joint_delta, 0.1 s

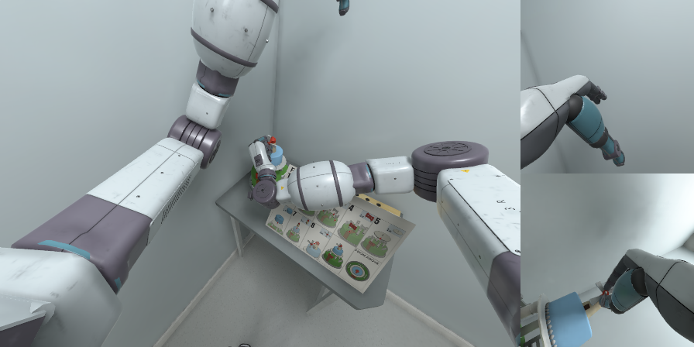R joints 87 23 -114 108 -38 -90 75, 727 58 250, 94 -25 -23, 33 57 76, 4, tips 22 40 154, 24 75 155, 9 56 81. L joints 83 4 -24 100 36 -84 37, 733 -119 719, 38 -55 -74, -79 22 -57, 119, tips 22 14 152, 30 -130 154, 6 -130 154. Torso joints 559. Base. Camera 122 10 689, 70 9 -71, 13 -99 0

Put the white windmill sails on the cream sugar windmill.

R500501501498500503501501t500500500i500500500m500500500 Lt500500500i500500500m500500500 B500500500
